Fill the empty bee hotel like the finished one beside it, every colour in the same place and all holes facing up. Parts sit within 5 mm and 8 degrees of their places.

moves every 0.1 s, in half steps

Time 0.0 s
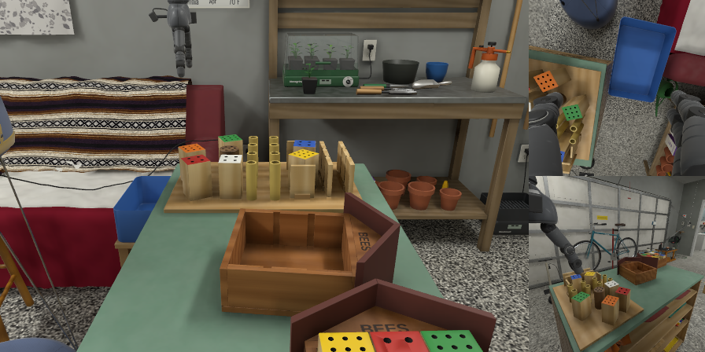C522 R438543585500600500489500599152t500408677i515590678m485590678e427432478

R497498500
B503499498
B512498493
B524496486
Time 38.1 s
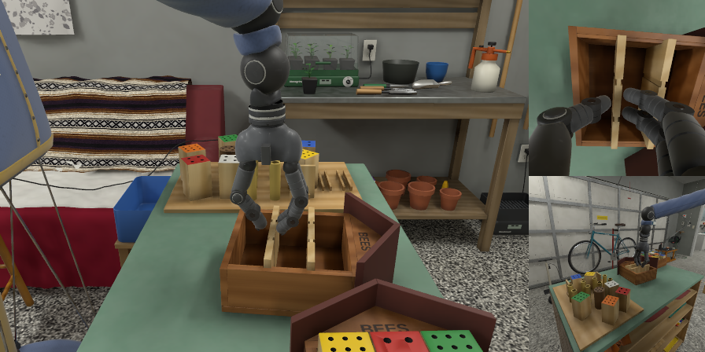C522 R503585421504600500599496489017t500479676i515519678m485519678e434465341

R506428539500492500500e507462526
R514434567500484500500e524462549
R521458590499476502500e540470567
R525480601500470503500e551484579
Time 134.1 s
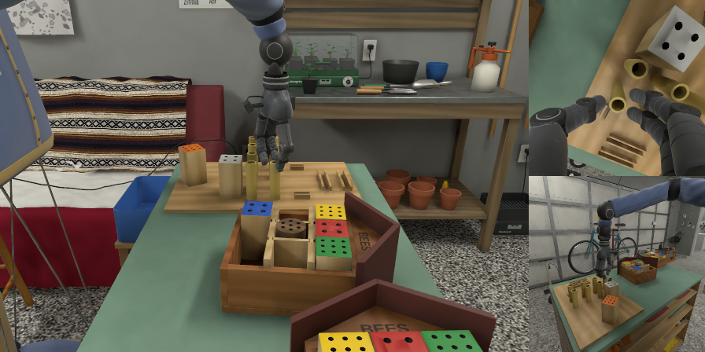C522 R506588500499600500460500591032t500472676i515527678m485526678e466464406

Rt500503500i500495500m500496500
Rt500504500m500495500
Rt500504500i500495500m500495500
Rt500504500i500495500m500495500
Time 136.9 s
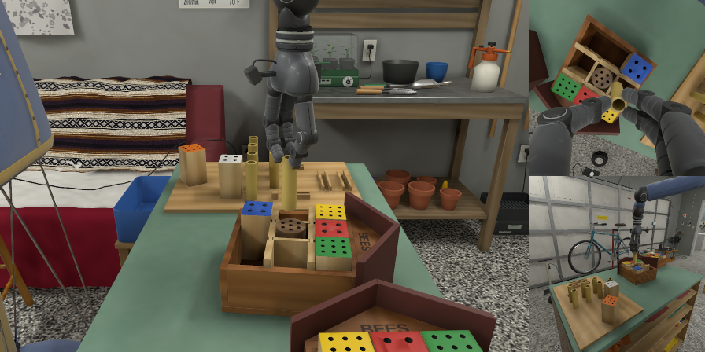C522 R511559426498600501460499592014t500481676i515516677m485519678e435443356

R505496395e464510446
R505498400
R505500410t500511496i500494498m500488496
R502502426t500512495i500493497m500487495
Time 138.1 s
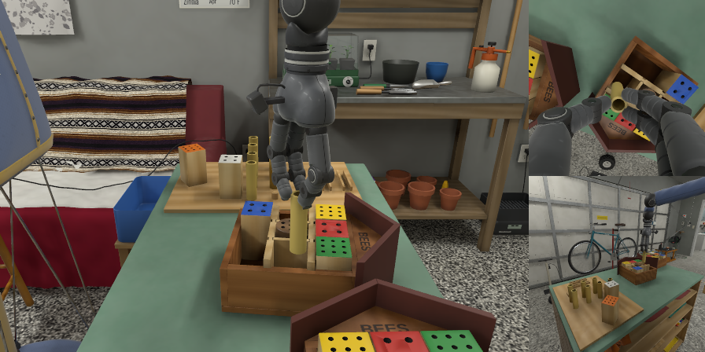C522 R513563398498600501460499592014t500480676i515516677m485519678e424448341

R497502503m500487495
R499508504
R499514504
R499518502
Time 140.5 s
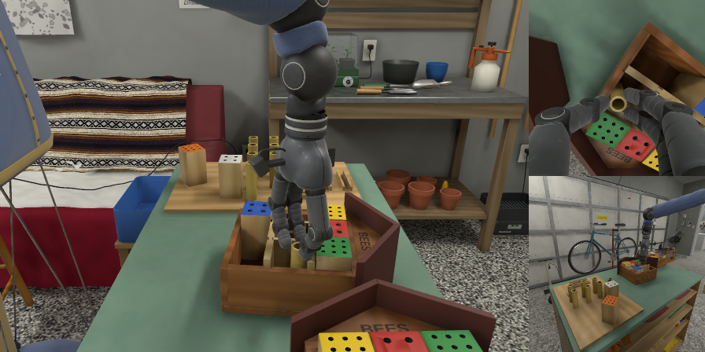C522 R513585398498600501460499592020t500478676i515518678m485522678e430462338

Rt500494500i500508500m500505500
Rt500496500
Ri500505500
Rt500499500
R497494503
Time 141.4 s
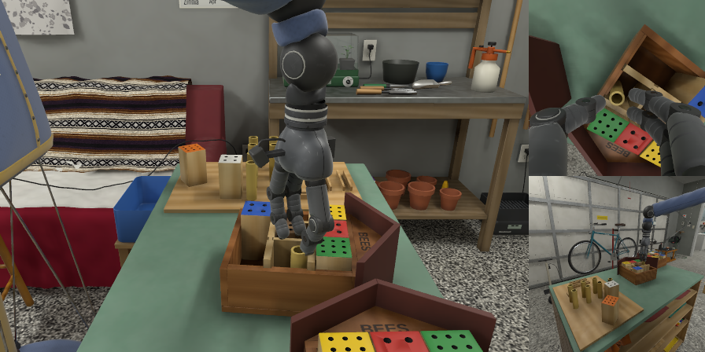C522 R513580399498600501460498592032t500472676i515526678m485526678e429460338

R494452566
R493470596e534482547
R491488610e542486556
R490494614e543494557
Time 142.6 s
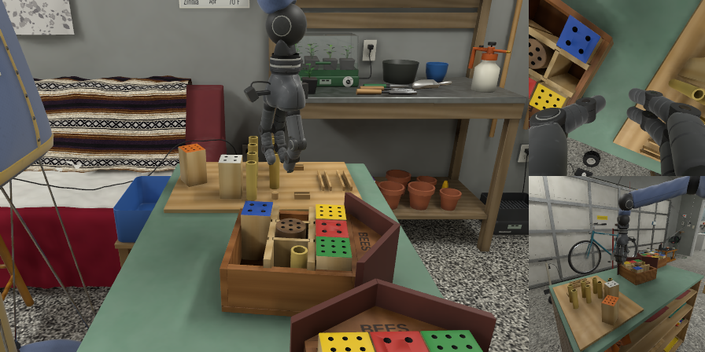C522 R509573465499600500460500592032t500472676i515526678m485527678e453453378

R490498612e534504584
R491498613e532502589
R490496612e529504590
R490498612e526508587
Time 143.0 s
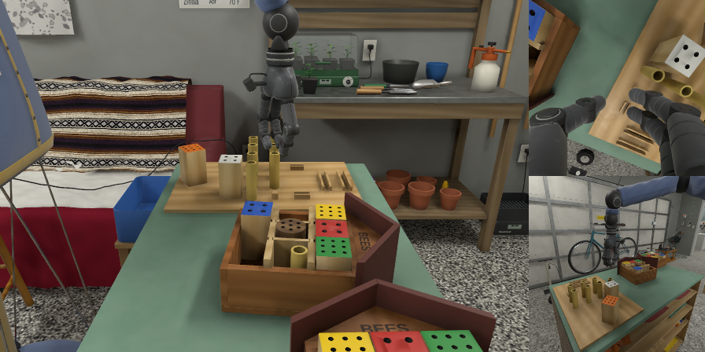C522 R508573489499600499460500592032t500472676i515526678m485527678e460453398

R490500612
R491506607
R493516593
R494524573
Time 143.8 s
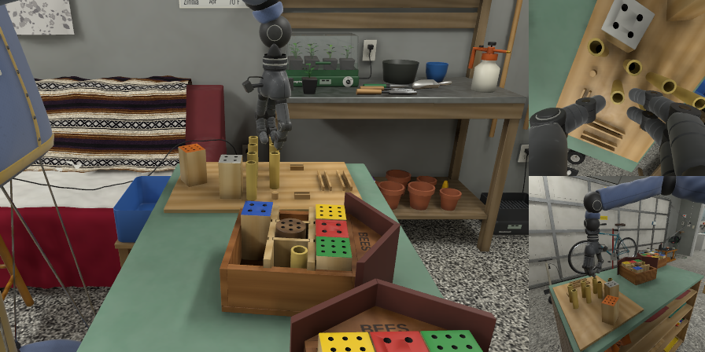C522 R506580518499600500460500592032t500472676i515526678m485527678e466459422

hold
R497498503
hold
hold
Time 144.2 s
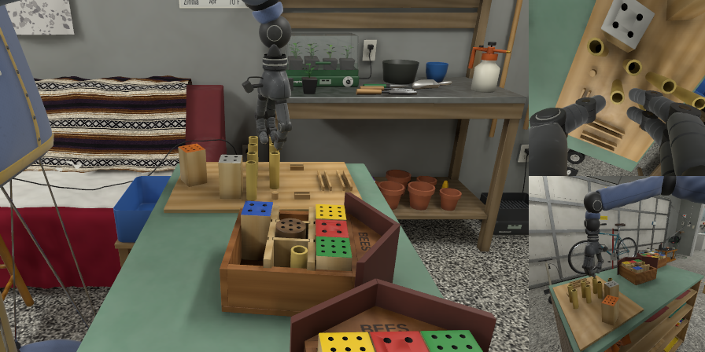C522 R506580518499600500460500592032t500472676i515526678m485527678e466459422

R499504502
R499514502
R500526503
R500532503498500499500
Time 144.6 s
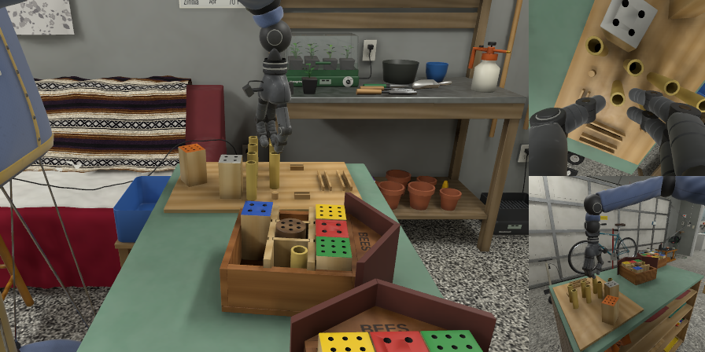C522 R506584518499600500460500592032t500472676i515526678m485527678e467461422

R499528502
R497518503
hold
hold
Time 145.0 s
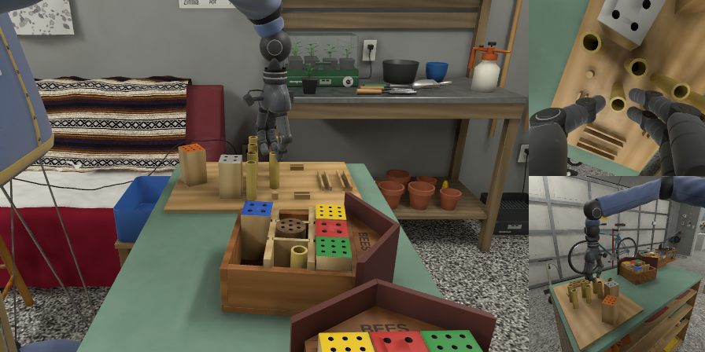C522 R507588518500600499460500592032t500472676i515526678m485527678e468464423

hold
Rt500508500i500495500m500494499
Rt500509500
Rt500504500m500494500
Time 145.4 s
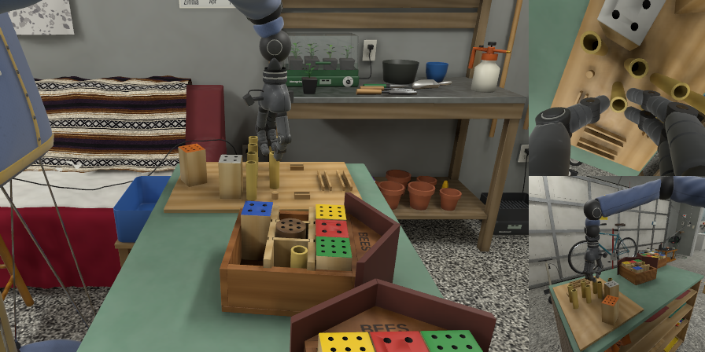C522 R507588518500600499460500592022t500478676i515523678m485523678e468464423

Rt500504500i500495500m500495500
Rt500499500i500495500m500501500
Rt500504499i500498499m500497499
Rt500514494i500492496m500489496
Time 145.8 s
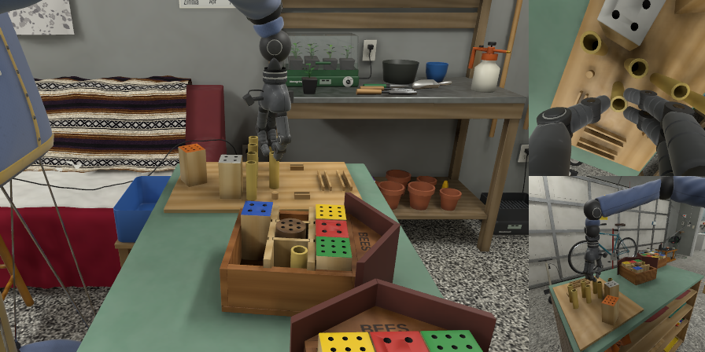C522 R507588518500600499460500592019t500479677i515519678m485521678e468464423

Rt500521491i500487495m500483494
R499494502t500518492
R497484500m500483494
R497464500
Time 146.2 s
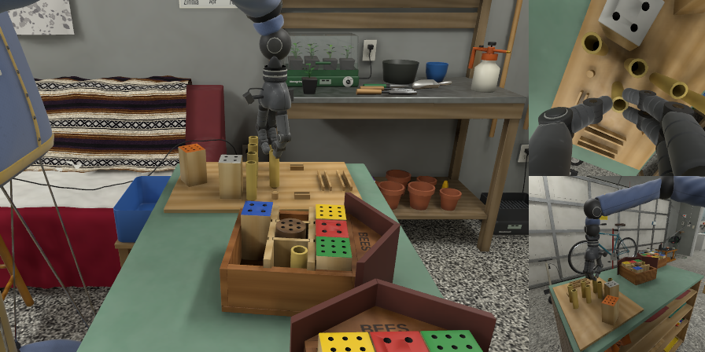C522 R507586518500600500460500592014t500482675i515517677m485520678e468463422

R497444500t500516493i500490496
R497424497m500484494e483456496
R497406487t500515494e474438491
R499404470i500491497e462416484
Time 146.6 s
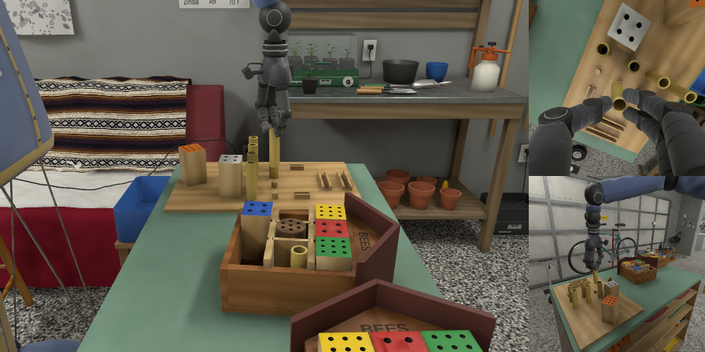C522 R507572516500600500460500592014t500482675i515517677m485520678e464453420

R498412449t500516493i500490496e460422467
R497430429t500515494i500491497m500485495e468450442
R499456411500500503500t500516493m500484494e475476424
R500476401t500518492i500488496m500482493e477488418
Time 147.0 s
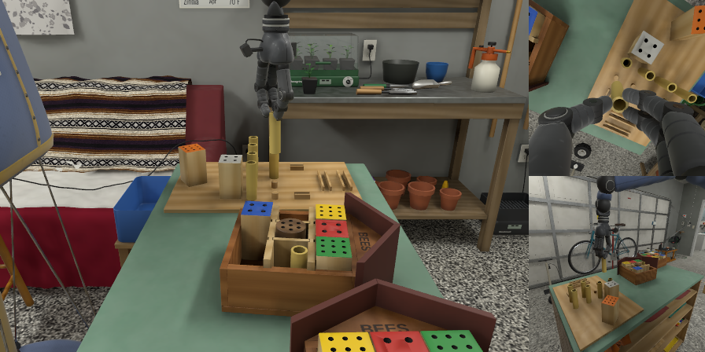C522 R507557498499600500460500592014t500482675i515517677m485520678e456440408

R500490398t500517493i500489496m500483494e477496415
R497496398t500514494i500492497m500485494e477500415
R497498398e476504417
R498496397e473504420
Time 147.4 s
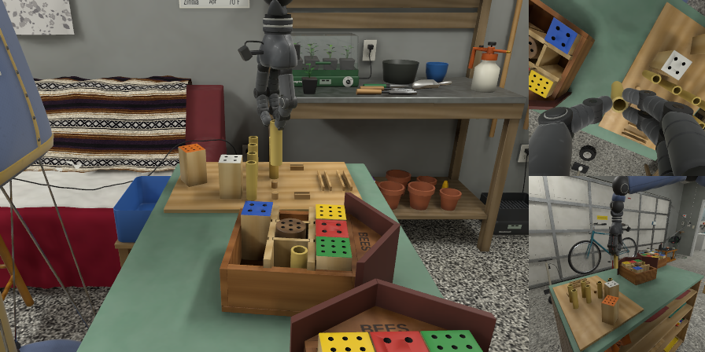C522 R507556475499600500460499592014t500482675i515517677m485520678e450439389

R498498397e470506420
R498496397e468506423
R500498398e467506428
R498498399e465508429
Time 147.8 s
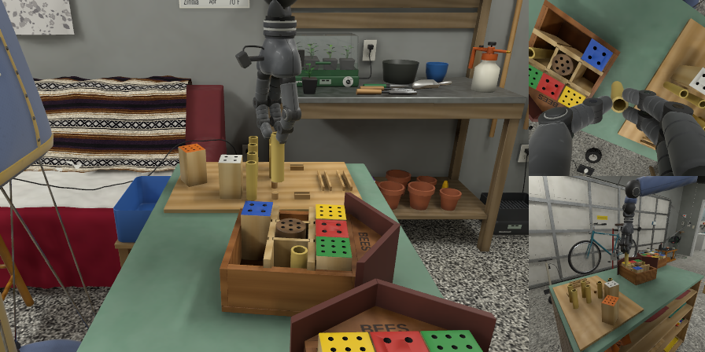C522 R507556452499600500460499592014t500482675i515517677m485520678e442440371

R498496399499500502500e464508431
R498496397e463510432
R498496397e462512434
R498498397e460512438
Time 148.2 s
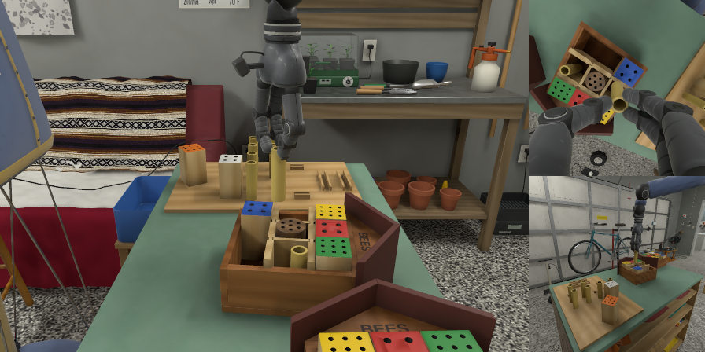C522 R506556429498600501460499592014t500482675i515517677m485520678e433441356

R500496398500500500500t500517493i500490497m500483494e459512443
R498498402t500514494i500492497m500485494e461512447
R498500409
R499500423t500515494i500491497m500484494
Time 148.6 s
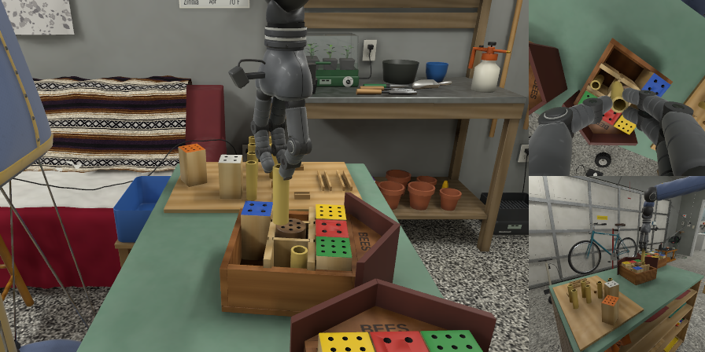C522 R506556408498600501460498592014t500482675i515517677m485520678e424444343

R497506438t500514494i500492497m500485494
R498510459
R499514483
R498514499
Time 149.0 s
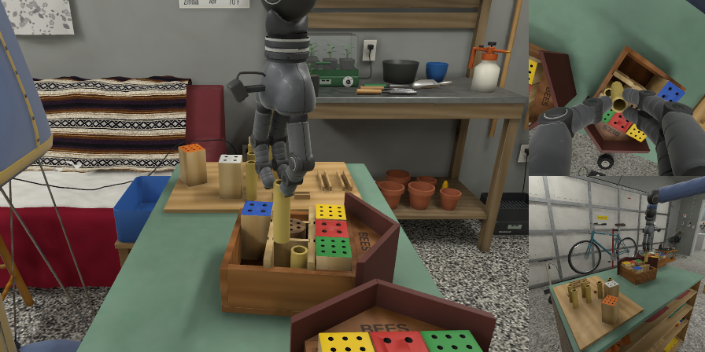C522 R506560400498600501460498592014t500482675i515517677m485520678e420447338

hold
hold
hold
hold
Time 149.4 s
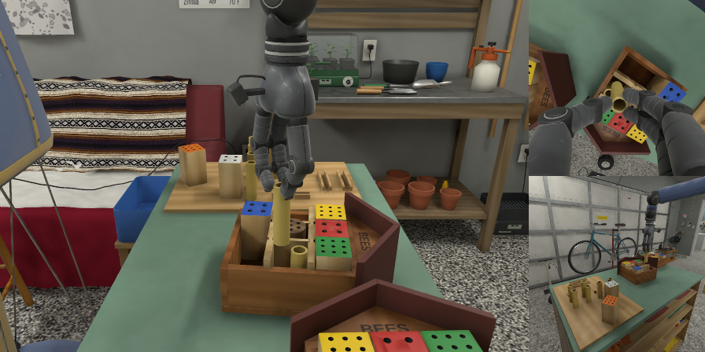C522 R506560400498600501460499592014t500482675i515517677m485520678e421447338

R499502502e505500504
R499508502
R499514502
R499520502
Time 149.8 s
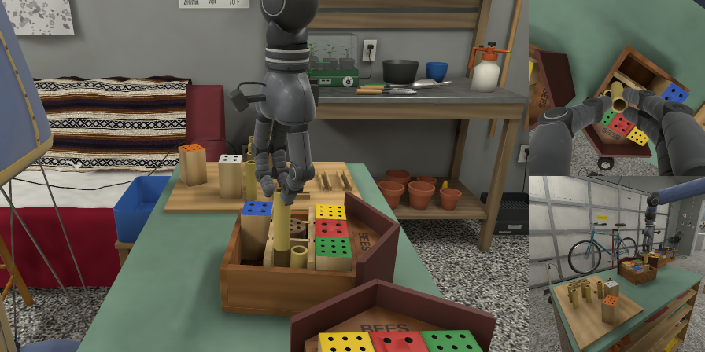C522 R507563400498600501460499592014t500482675i515517677m485520678e421447338

R497522503
R497522503
R497522503
R499522502
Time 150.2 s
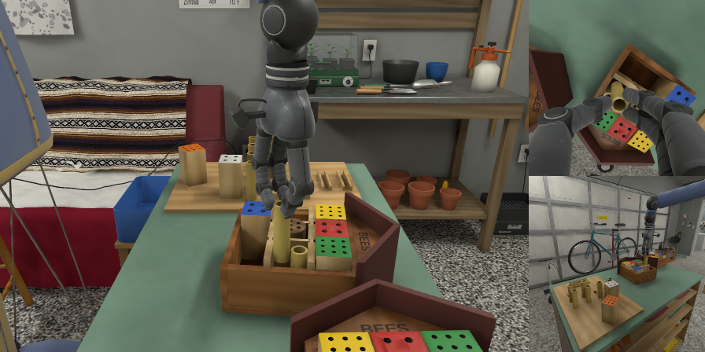C522 R507569400498600501460499592014t500482675i515517677m485520678e423450338

R498524499
R495530496503500500500
R495536493e503522490
R496538492503500500500
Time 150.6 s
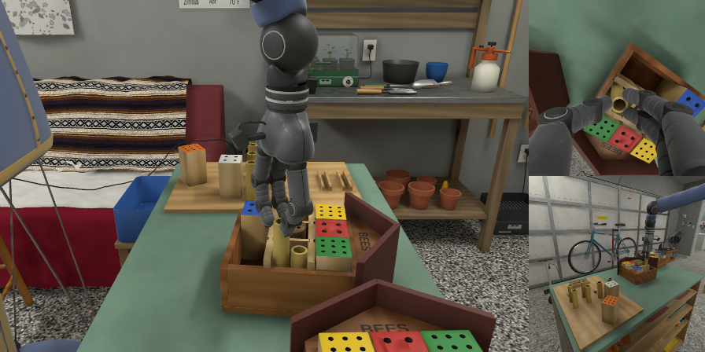C522 R506576399498600502460497592014t500482675i515517677m485520678e424454336

R497538497
R497536500e511540491
R499526502e509544486
R499516502e506538487
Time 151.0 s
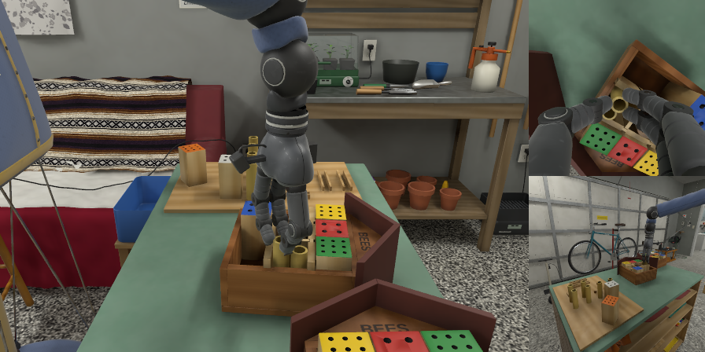C522 R506584398498600503460497592014t500482675i515517677m485520678e425461334

R497506503
R497500503
hold
hold
Rt500510496i500494498m500488496
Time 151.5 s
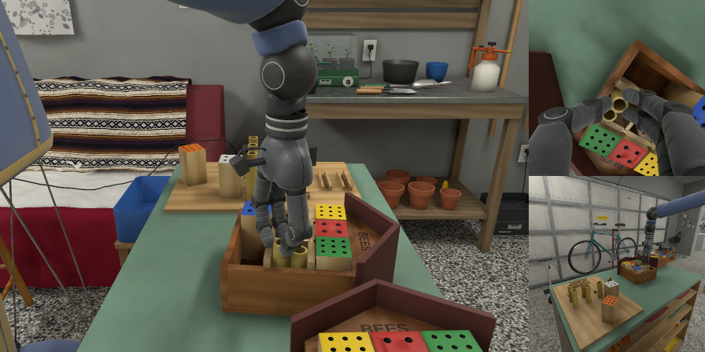C522 R506585398498600503460497592014t500482675i515517677m485520678e425463333

Rt500504499i500498500m500496499
Rt500499500i500501500m500501500
Rt500498500i500502500m500502500
Rt500497500i500503500m500503500
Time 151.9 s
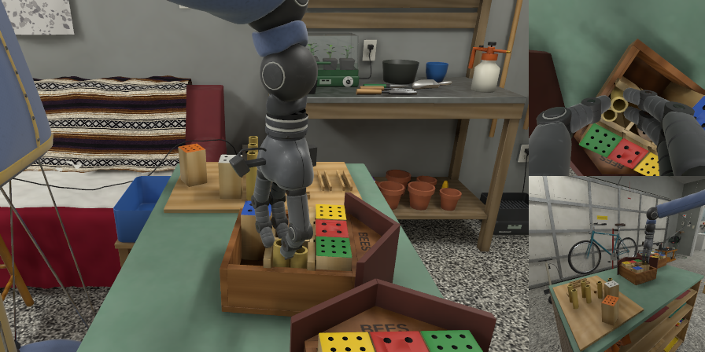C522 R506585398498600503460497592019t500479676i515519677m485522678e425463333

Rt500497500i500504500m500504500
Rt500494500i500507500m500505500
Rm500503500
hold
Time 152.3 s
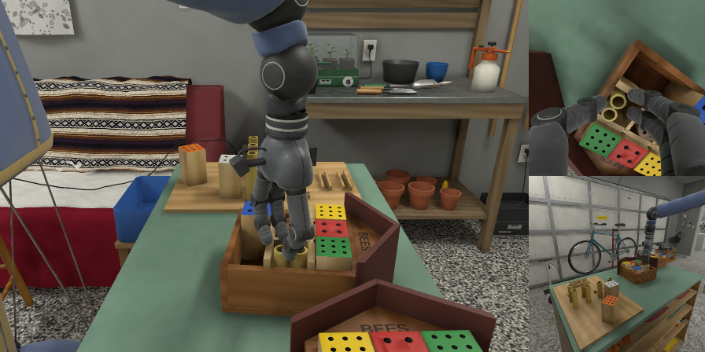C522 R506585398498600503460497592030t500473676i515525677m485526678e425463333

Rt500498501i500502501
R497494503
R497486503t500499500
R496476505
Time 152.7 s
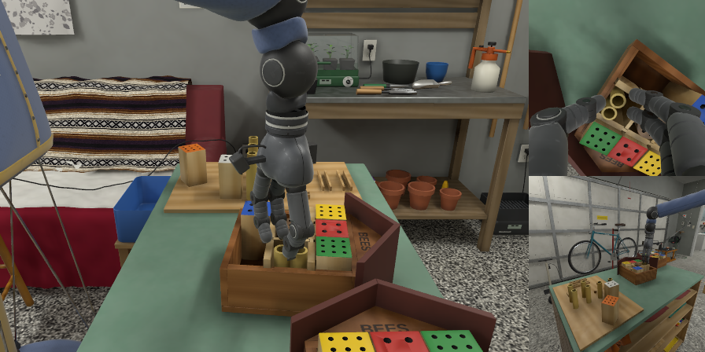C522 R506583399498600503460497592032t500472677i515527678m485526678e425462333

R496458515
R493448530
R488454561500506500500e515474528
R484470591500510500500
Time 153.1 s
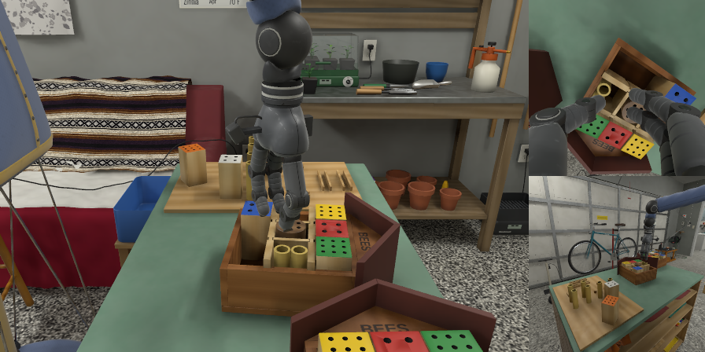C522 R505574408499600503463497593032t500472676i515527678m485526678e425458336

R484486606499514502500
R483496608499516502500
R481498607500518500500e544496553
R481498607498518499500e543494554
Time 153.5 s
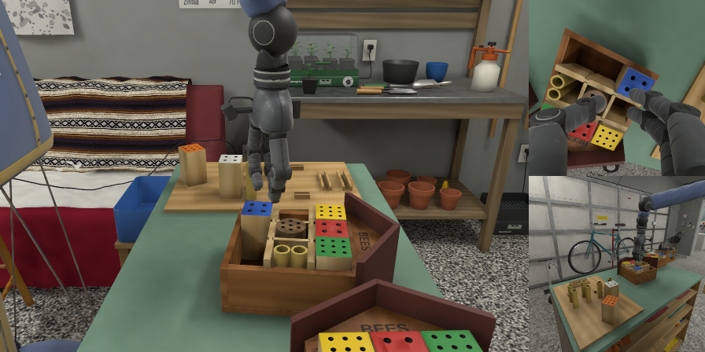C522 R502574428498600502473498596032t500472676i515527678m485526678e435455347

R480496608498516499500e545498559
R481498607500518500500e544502560
R481498607500518500500e544502566
R481498607500518500500e543502567
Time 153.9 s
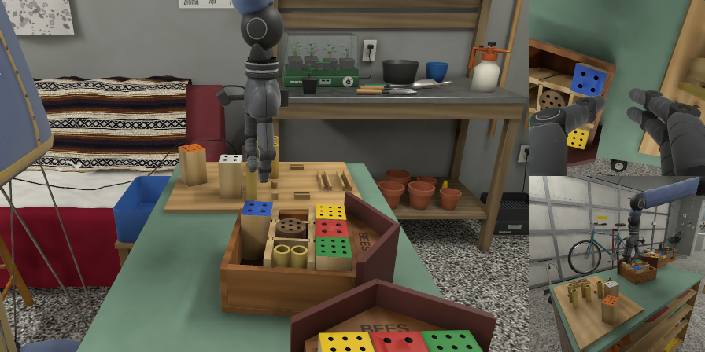C522 R498574454499600500488500599032t500472676i515527678m485526678e445454362

R483496608500518500500e542504569
R481496607500516500500e541504573
R481498607500516500500e538504576
R481498607500518500500e537506578
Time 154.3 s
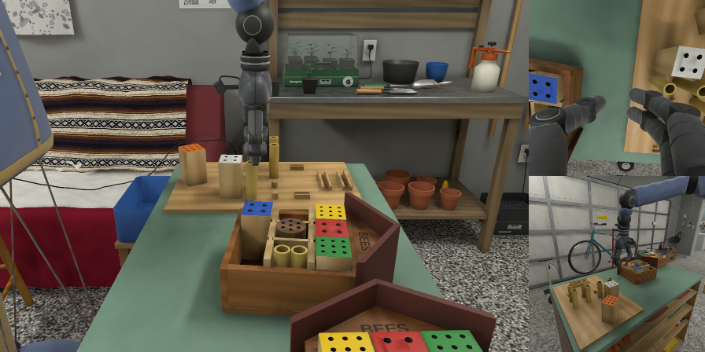C522 R494574477499600500501500600032t500472676i515527678m485526678e454453379

R482500605500516500500e536510582
R483506601500514500500e533512582
R485518587501510498500
R488526568501506498500
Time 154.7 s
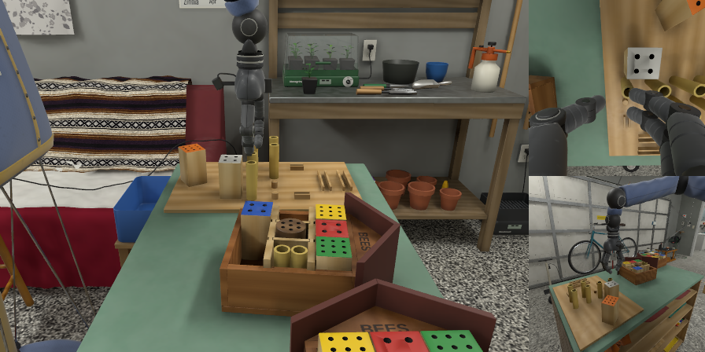C522 R492577497499600499510501599032t500472676i515527678m485526678e461455397

R493524539
R496520517
R496512505
R496502502500500500500
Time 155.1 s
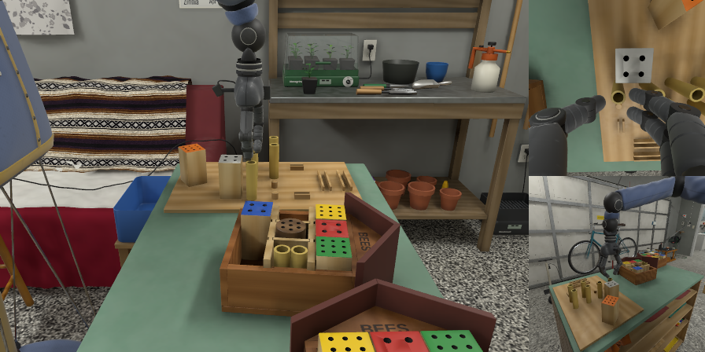C522 R491581500499600500511500599032t500472676i515527678m485526678e463459402

hold
hold
R499504502
R499514502
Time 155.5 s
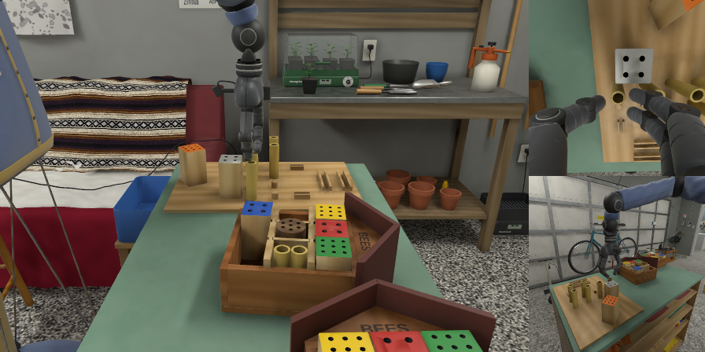C522 R491581500499600499511501599032t500472676i515527678m485526678e463459402

R497524503
R497530503
R497526503e507518504
R499518502e505510504
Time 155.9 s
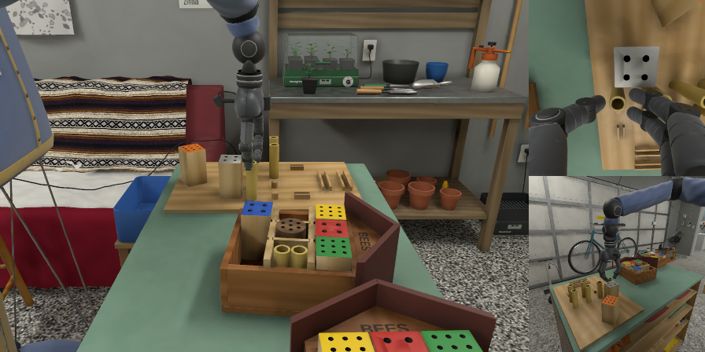C522 R491587501499600500511501599032t500472676i515527678m485526678e465463403

R497508500
hold
hold
hold
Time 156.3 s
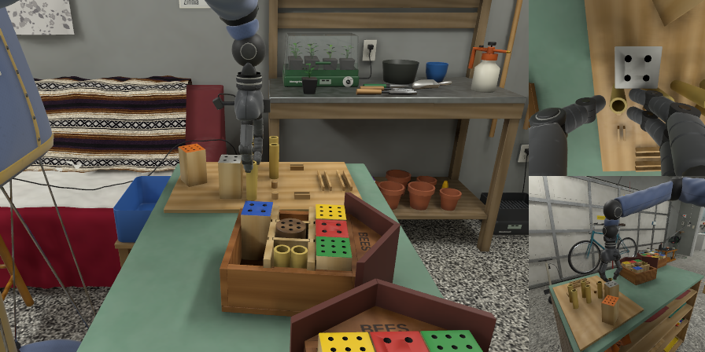C522 R491588500499600500511501599032t500472676i515527678m485526678e465463403

Rt500508500i500494500m500495500
Rt500510500
Rt500504500i500494500m500495500
Rt500503500i500494500m500495500
